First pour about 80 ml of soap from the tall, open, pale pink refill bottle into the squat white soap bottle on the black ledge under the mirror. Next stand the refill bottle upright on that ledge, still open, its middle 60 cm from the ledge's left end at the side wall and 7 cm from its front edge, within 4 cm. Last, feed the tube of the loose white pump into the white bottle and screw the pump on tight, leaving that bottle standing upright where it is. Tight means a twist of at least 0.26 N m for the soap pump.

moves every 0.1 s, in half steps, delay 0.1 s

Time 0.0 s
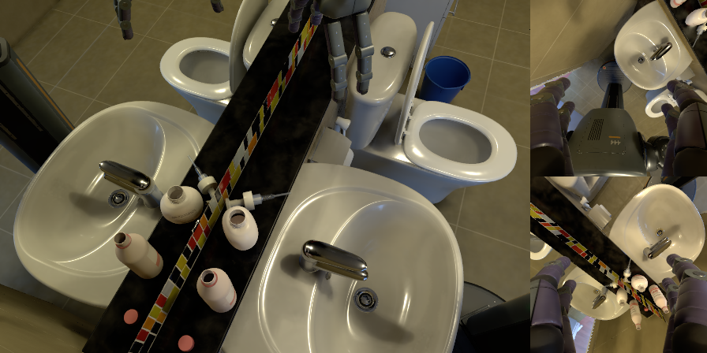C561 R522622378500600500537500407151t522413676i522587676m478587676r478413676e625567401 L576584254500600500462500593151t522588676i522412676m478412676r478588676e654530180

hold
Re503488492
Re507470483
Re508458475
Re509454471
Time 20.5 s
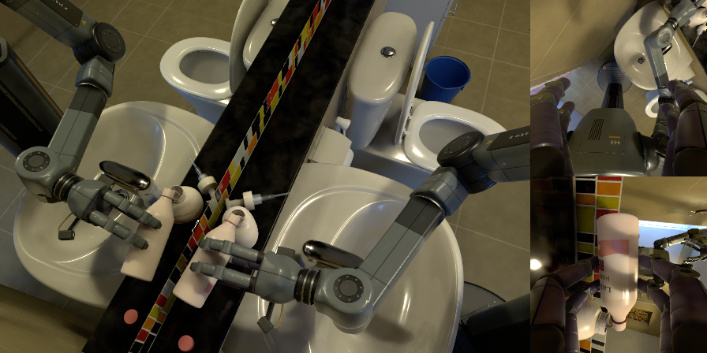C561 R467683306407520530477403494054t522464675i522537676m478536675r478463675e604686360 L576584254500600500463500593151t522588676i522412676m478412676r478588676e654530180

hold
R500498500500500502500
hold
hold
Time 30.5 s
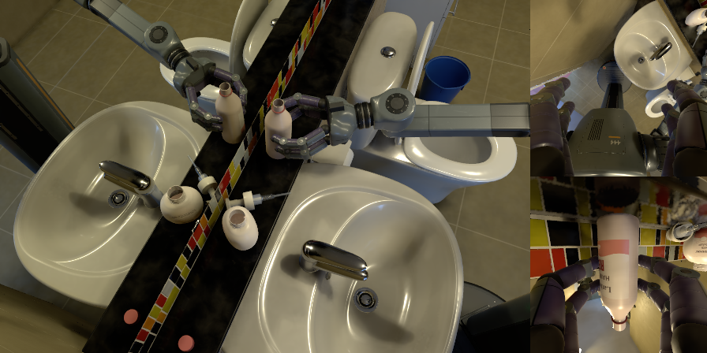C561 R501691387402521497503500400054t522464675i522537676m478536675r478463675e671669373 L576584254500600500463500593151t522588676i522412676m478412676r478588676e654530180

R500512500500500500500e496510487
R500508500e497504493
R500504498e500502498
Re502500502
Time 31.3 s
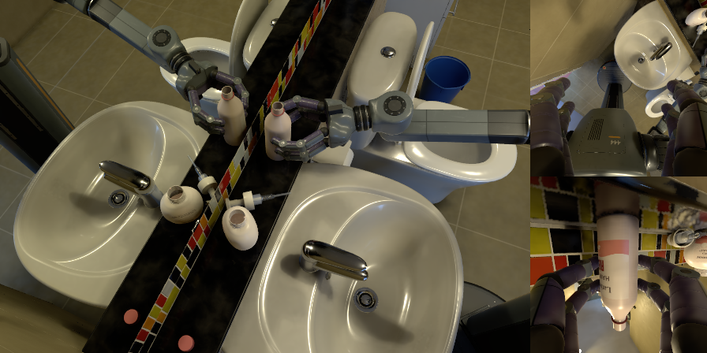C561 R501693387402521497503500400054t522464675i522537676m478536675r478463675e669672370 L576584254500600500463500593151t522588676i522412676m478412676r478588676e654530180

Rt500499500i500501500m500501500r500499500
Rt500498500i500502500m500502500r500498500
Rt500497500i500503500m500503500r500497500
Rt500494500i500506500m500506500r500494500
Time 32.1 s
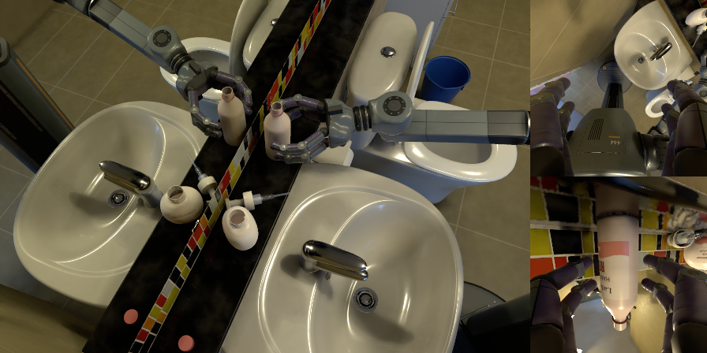C561 R501694387402521497503500400082t522449676i522550676m478550676r478450676e669672370 L576584254500600500463500593151t522588676i522412676m478412676r478588676e654530180

hold
hold
hold
hold
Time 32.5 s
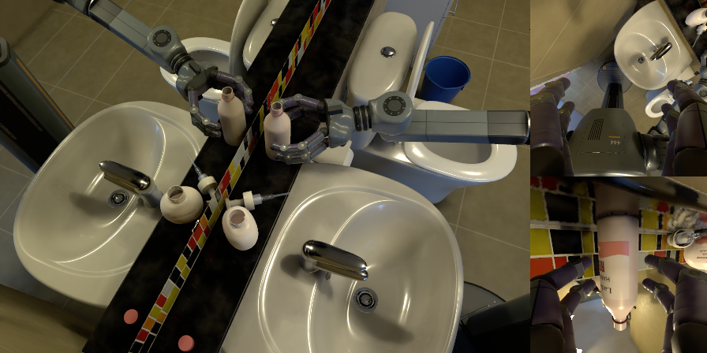C561 R501694387402521497503500400084t522448676i522551676m478552676r478449676e669672370 L576584254500600500463500593151t522588676i522412676m478412676r478588676e654530180

hold
hold
R504498501
R512498500
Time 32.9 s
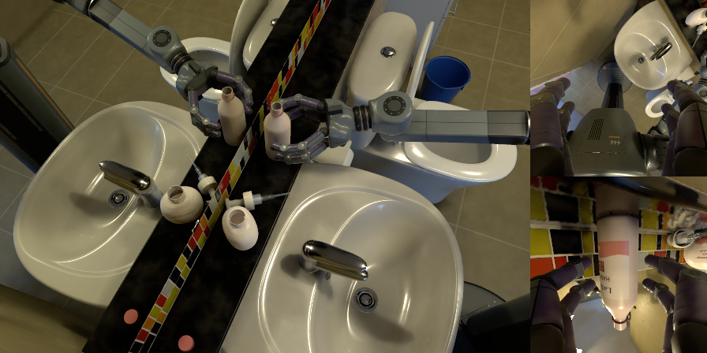C561 R501694387402521497503500400084t522448676i522551676m478552676r478449676e669672370 L576584254500600500463500593151t522588676i522412676m478412676r478588676e654530180

R526496500
R542494501
R553492499
R552488491503498496500
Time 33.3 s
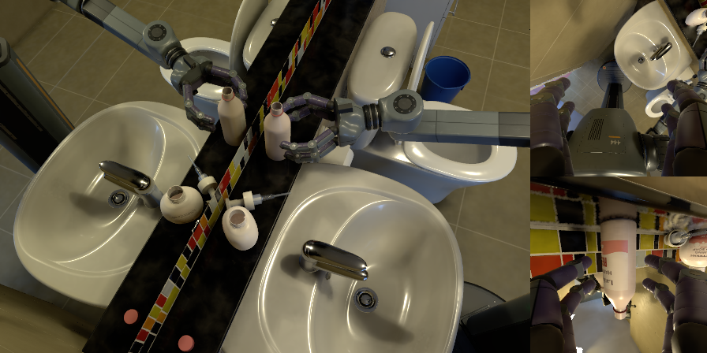C561 R508693387402521497503500400084t522448676i522551676m478552676r478449676e674671366 L576584254500600500463500593151t522588676i522412676m478412676r478588676e654530180

R542488489503498492500
R521494493
hold
hold
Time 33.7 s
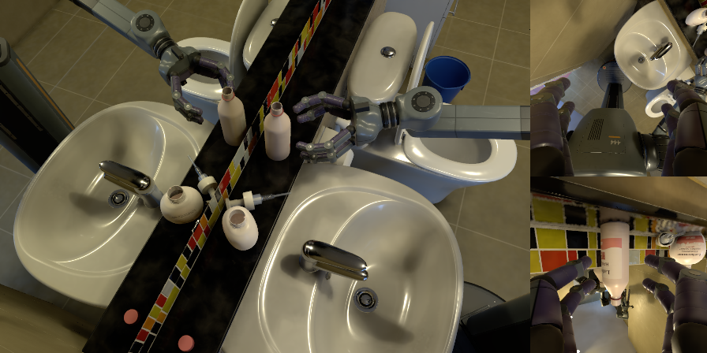C561 R515691386403524497504501400084t522448676i522551676m478552676r478449676e682664366 L576584254500600500462500593151t522588676i522412676m478412676r478588676e654530180

hold
hold
R505494493501498496500t500503500i500498500m500497500r500503500
R506492487504498490500t500511500i500489500m500489500r500511500
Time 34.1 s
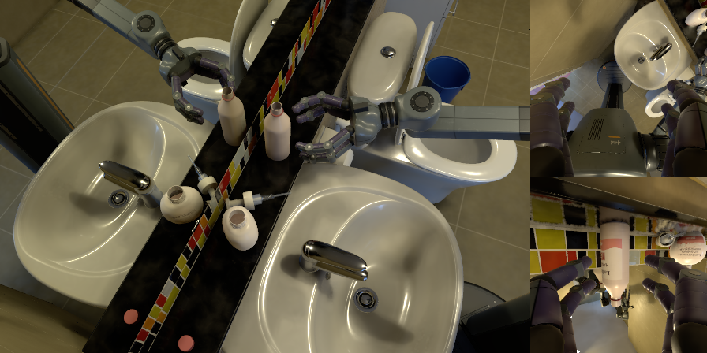C561 R515691385403525496504501400084t522448676i522551676m478552676r478449676e682665366 L576584254500600500463500593151t522588676i522412676m478412676r478588676e654530180

R505492485504498488500t500512500i500488500m500488500r500512500e503430565
R503494484504498490500t500502500i500499500m500499500r500501500e498430562
R502490478504496490500t500505499i500492499m500492499r500508499e495440552
R503488472504496490500t500503500i500496500m500496500r500504500e495466530
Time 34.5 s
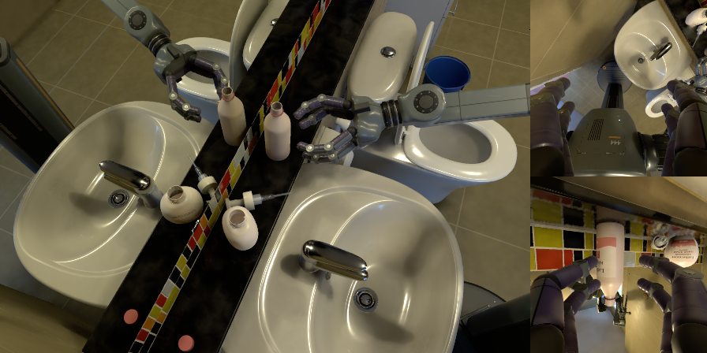C561 R516690382405532496506504400067t522457676i522543676m478543676r478457676e683651378 L576584254500600500463500593151t522588676i522412676m478412676r478588676e654530180

R504490478504498488500t500505500i500492499m500493499r500507499e498486512
R502490476505498485500t500511498i500484497m500484497r500516497e494496509
R499488471505496481500t500503500i500495500m500495500r500504500e487508506
R497488469508496477500t500498501i500504501m500504501r500496501e483516505
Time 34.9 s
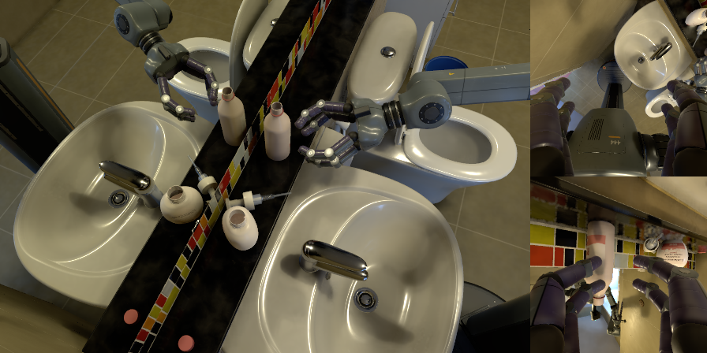C561 R517688376409541495508507401043t522467674i522530674m478530674r478470674e682647383 L576584254500600500462500593151t522588676i522412676m478412676r478588676e654530180

R495486467508496477500
R494484461508494475500r500495501
R489482447512492465500
R480482438515492458500
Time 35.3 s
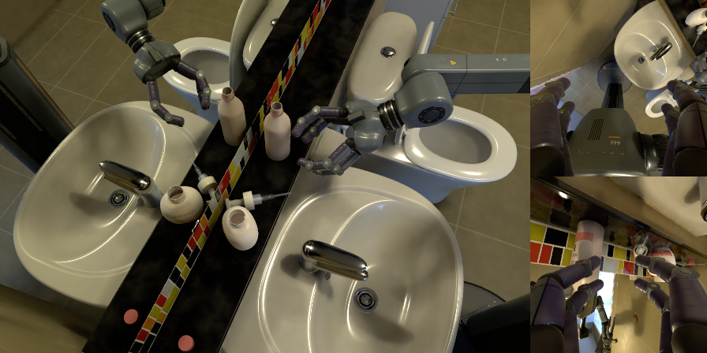C561 R516685368418557495514511402054t522463676i522536676m478537676r478463676e677650385 L576584254500600500463500593151t522588676i522412676m478412676r478588676e654530180

R465490443516492454500i500501500e352510570
R453502452516492454500e328514558
R444510462516492456500e320504545
R439514467515492458500e322488531
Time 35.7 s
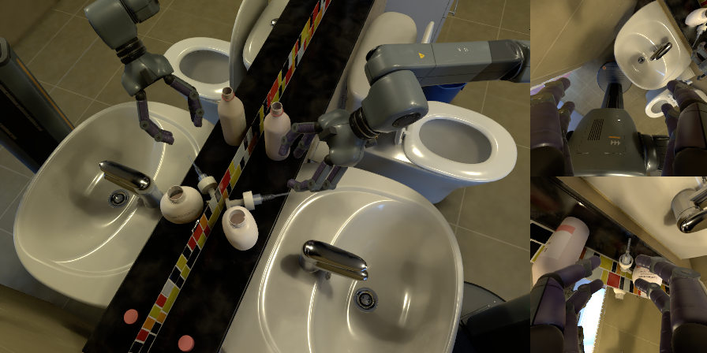C561 R509685357440580499524516404055t522463676i522537676m478537676r478463676e649653398 L576584254500600500463500593151t522588676i522412676m478412676r478588676e654530180

R442514472515492462500e337474515
R451514476512494465500e363458509
R457514479511494469500
R461512479508494475500
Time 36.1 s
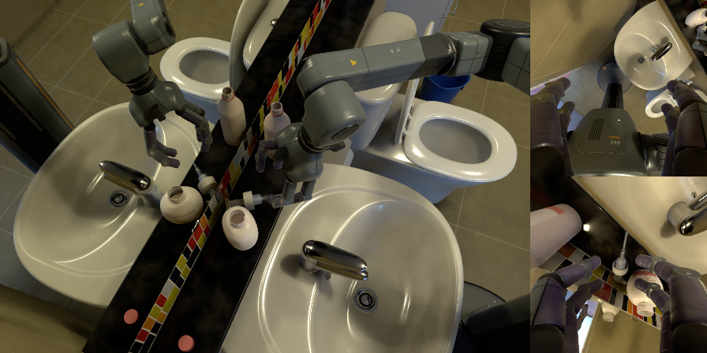C561 R498689352465593505533518407055t522463676i522537676m478537676r478463676e614647402 L576584254500600500463500593151t522588676i522412676m478412676r478588676e654530180

R468508485507496481500
R481506493504498488500
R492502499501498494500
hold
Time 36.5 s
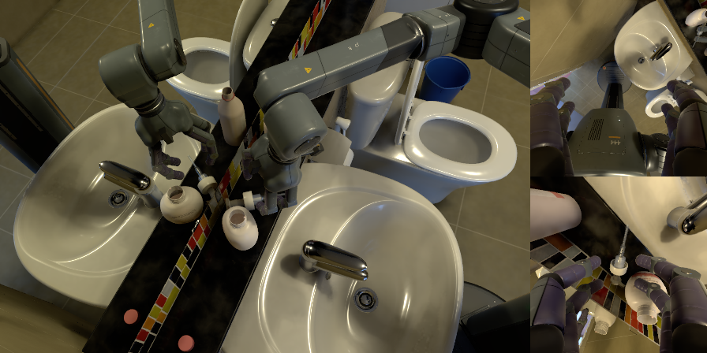C561 R492691350477597510537519409055t522463676i522537676m478537676r478463676e595631403 L576584254500600500463500593151t522588676i522412676m478412676r478588676e654530180

hold
R502500498
R500504500
R496512499498502502500
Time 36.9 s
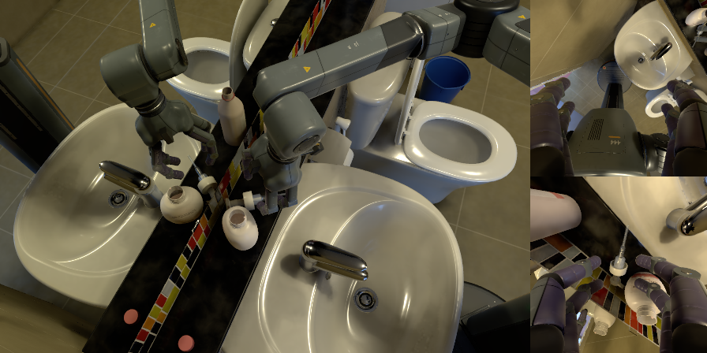C561 R492691350477597510538518409055t522463676i522537676m478537676r478463676e595630403 L576584254500600500463500593151t522588676i522412676m478412676r478588676e654530180

R493524503
R493536505496504499500
R493540507496504499500
R493536505498504500500
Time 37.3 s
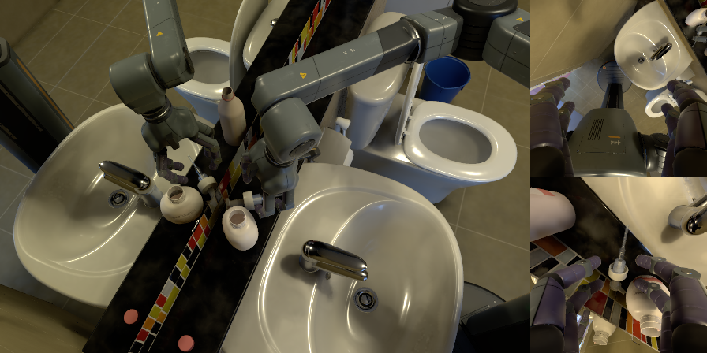C561 R491697350478597508536516408055t522463676i522537676m478537676r478463676e595631403 L576584254500600500462500593151t522588676i522412676m478412676r478588676e654530180

R493532503
R493526503498502502500
R496524501
R496522501
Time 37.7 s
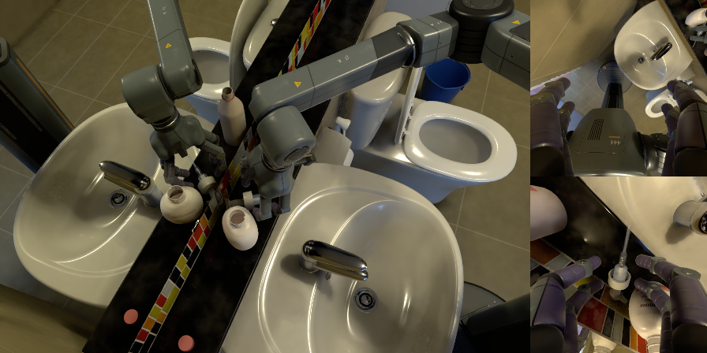C561 R489704351478597507534515407055t522463676i522537676m478537676r478463676e594632402 L576584254500600500463500593151t522588676i522412676m478412676r478588676e654530180

R496518501
R496514499
R498508500
R500502500
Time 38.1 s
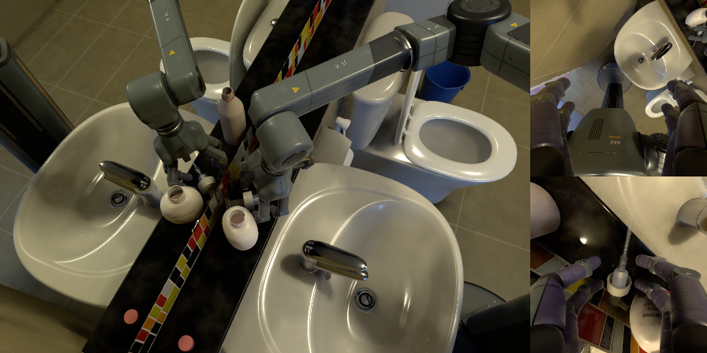C561 R489708351478597507534515407055t522463676i522537676m478537676r478463676e594634401 L576584254500600500463500593151t522588676i522412676m478412676r478588676e654530180

hold
hold
hold
Ri500501501
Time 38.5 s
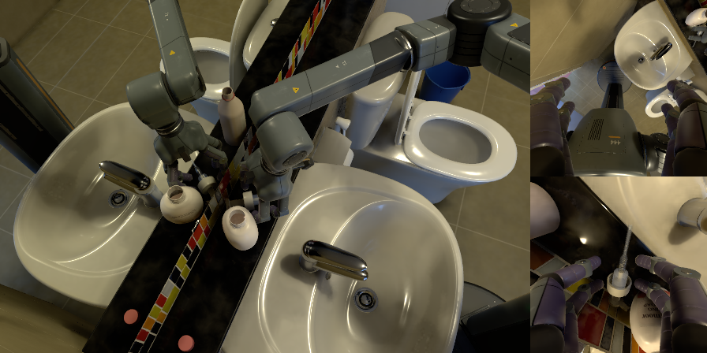C561 R489708351477597507534515407055t522463676i522537675m478537676r478463676e594634401 L576584254500600500463500593151t522588676i522412676m478412676r478588676e654530180

hold
R498502500
hold
hold
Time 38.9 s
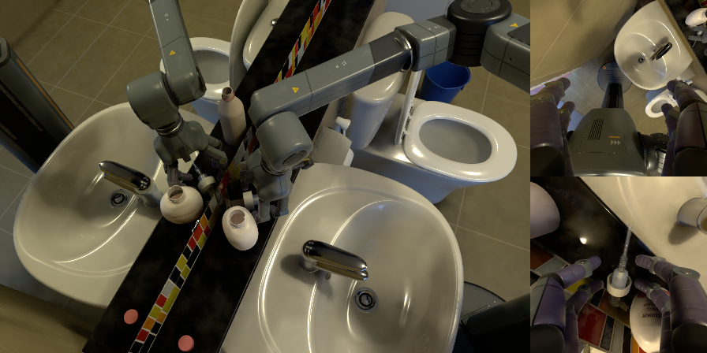C561 R489708351477597507534515407055t522463676i522537676m478537676r478463676e594634401 L576584254500600500463500593151t522588676i522412676m478412676r478588676e654530180

hold
Rt500478501i500514501m500494502r500506502
R500502500
Rt500481499i500514501m500494502r500506501
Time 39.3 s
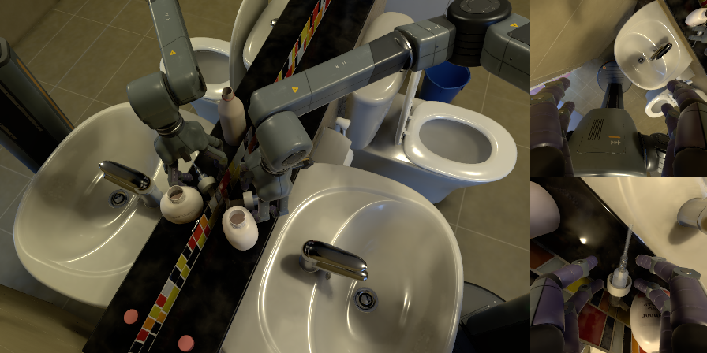C561 R488707352477597507534515407070t522450677i522540676m478535677r478465677e594634401 L576584254500600500463500593151t522588676i522412676m478412676r478588676e654530180

Rt500492499i500514501m500492501r500509500
Ri500514500m500491500r500509500
Ri500514500m500490499r500509500
Ri500514500m500489498r500510499
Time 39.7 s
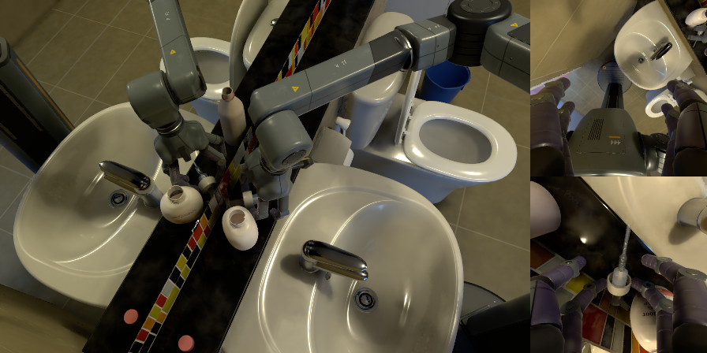C561 R488707352477597507534514407091t522438676i522548676m478530679r478470679e594634401 L576584254500600500463500593151t522588676i522412676m478412676r478588676e654530180

Ri500514500r500511498
Ri500514499
Ri500514499
R500508498502500500500i500514499
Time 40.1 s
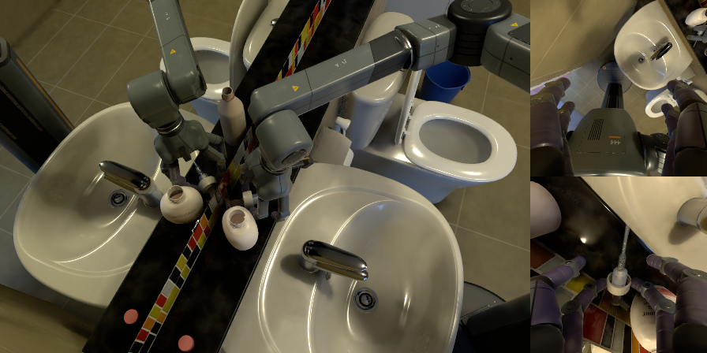C561 R488707352477597507534514407099t522438676i522557675m478529679r478471679e594634401 L576584254500600500463500593151t522588676i522412676m478412676r478588676e654530180

hold
hold
R502500500
R506492501i500493502
